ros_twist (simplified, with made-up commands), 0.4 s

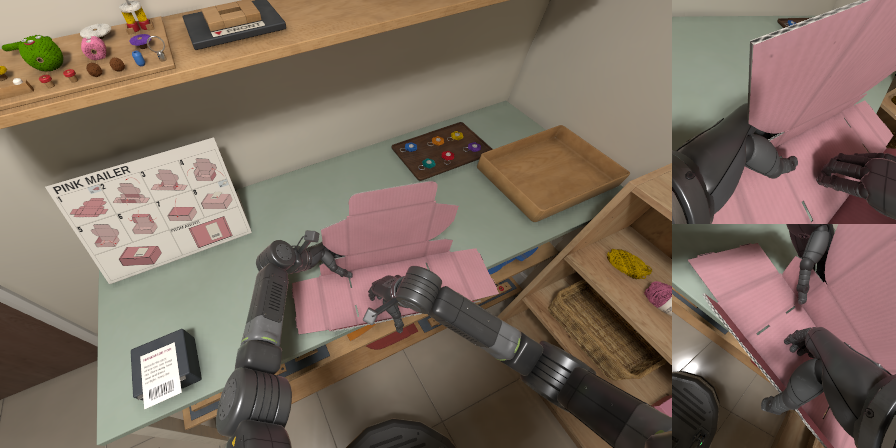R 438 -45 851, -23 -7 -97, 94 23 -24, 93, tips 18 -6 123, 22 106 124, 4 99 125, -12 99 121, -28 99 105. L 580 10 869, -45 -65 -61, -89 37 26, 35, tips 15 -21 125, 21 -69 125, 4 -72 125, -12 -73 122, -27 -75 109. Base. Camera 169 130 1640, 58 -13 -80, -28 -96 -4

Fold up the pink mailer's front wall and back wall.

right_twist: {linear: {x: 0.000, y: 0.000, z: -0.002}, angular: {x: 0.00, y: 0.00, z: 0.00}}
right_gripper: {position: 0.093}
right_thumb: {thumb_x: 0.000, thumb_y: 0.000, thumb_z: 0.000}
right_index: {index_x: -0.003, index_y: -0.018, index_z: 0.006}
right_middle: {middle_x: 0.000, middle_y: 0.000, middle_z: 0.000}
right_ring: {ring_x: 0.000, ring_y: 0.000, ring_z: 0.000}
right_little: {little_x: 0.000, little_y: 0.000, little_z: 0.000}
left_twist: {linear: {x: -0.027, y: 0.007, z: -0.017}, angular: {x: 0.01, y: -0.63, z: -0.15}}
left_gripper: {position: 0.020}
left_thumb: {thumb_x: 0.000, thumb_y: 0.000, thumb_z: 0.000}
left_index: {index_x: 0.000, index_y: -0.003, index_z: 0.001}
left_middle: {middle_x: 0.000, middle_y: 0.000, middle_z: 0.000}
left_ring: {ring_x: 0.000, ring_y: 0.000, ring_z: 0.000}
left_little: {little_x: 0.000, little_y: 0.000, little_z: 0.000}
cmd_vel: {linear: {x: 0.000, y: 0.000}, angular: {z: 0.000}}
